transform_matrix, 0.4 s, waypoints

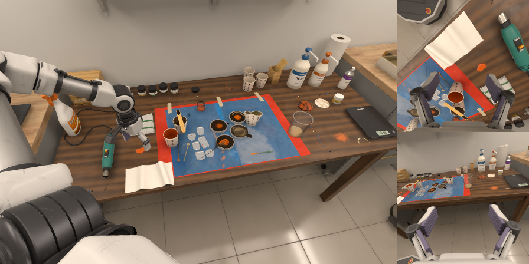R 597 -341 1008, 65 73 -21, 73 -68 -11, 96. L 388 511 932, -2 -3 -100, -7 100 -3, 89. Camera 118 45 1567, 54 36 -76, 56 -83 0
right matrix: 0.226 0.727 0.648 0.597 0.081 -0.677 0.732 -0.341 0.971 -0.113 -0.212 1.008; gripper: 0.096
left matrix: -0.997 -0.074 -0.018 0.388 -0.074 0.997 -0.030 0.511 0.021 -0.029 -0.999 0.932; gripper: 0.089

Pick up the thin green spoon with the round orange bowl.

right matrix: 0.226 0.728 0.648 0.598 0.079 -0.676 0.732 -0.342 0.971 -0.115 -0.210 1.007
left matrix: -0.897 -0.441 -0.039 0.452 -0.426 0.884 -0.192 0.438 0.119 -0.156 -0.981 0.943; gripper: 0.076
